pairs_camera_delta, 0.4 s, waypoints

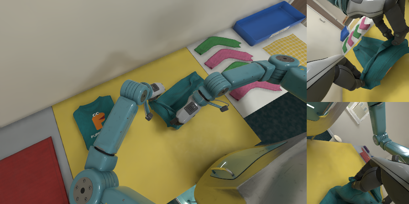R 101 85 622, -25 41 88, -73 51 -45, 2, tips 13 36 125, 17 53 126, 4 53 126. L 0 -20 666, -15 30 94, -76 58 -31, 0, tips 14 -34 125, 21 -49 125, 5 -49 125. Base. Camera 722, 0 -38 -92

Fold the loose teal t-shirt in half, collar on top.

R: position x=+40 y=-35 z=-7 rotation rx=-2.6 ry=-2.4 rz=+0.5 grip=-2 thumb thumb_x=+5 thumb_y=+25 thumb_z=-10 index index_x=+2 index_y=-17 index_z=-7 middle middle_x=+1 middle_y=-8 middle_z=-4 | L: position x=+40 y=-35 z=-7 rotation rx=+0.0 ry=-0.2 rz=-0.1 thumb thumb_x=+4 thumb_y=-24 thumb_z=-9 index index_x=-1 index_y=+13 index_z=-6 middle middle_x=+0 middle_y=+5 middle_z=-3 | base forward=+0 left=+0 turn_left=+0.0
